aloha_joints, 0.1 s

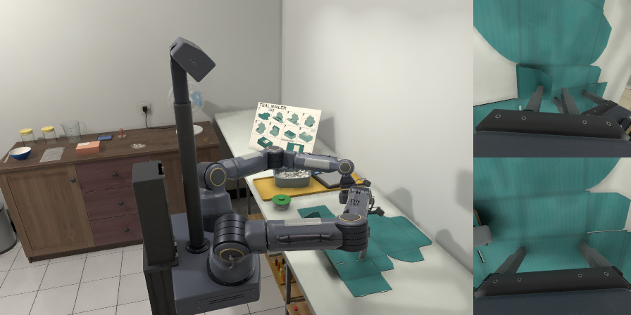R joints 15 80 58 73 -82 79 55, 564 -56 15, 0 0 -100, -1 -100 0, 110. L joints 24 86 74 60 -70 74 31, 620 44 50, -1 -50 -87, -2 -87 50, 36. Torso joints 580. Base. Camera -96 -1046 935, 19 88 -43, 97 -23 -4
[0.418, 1.506, 1.295, 1.043, -1.219, 1.283, 0.539, 0.33, 0.267, 1.395, 1.014, 1.271, -1.438, 1.381, 0.956, 1.00, 0.580, 0.000, 0.000, 0.000]

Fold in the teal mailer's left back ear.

[0.422, 1.439, 1.323, 1.050, -1.217, 1.365, 0.555, 0.33, 0.272, 1.409, 1.005, 1.271, -1.442, 1.371, 0.951, 1.00, 0.577, 0.000, 0.000, 0.000]
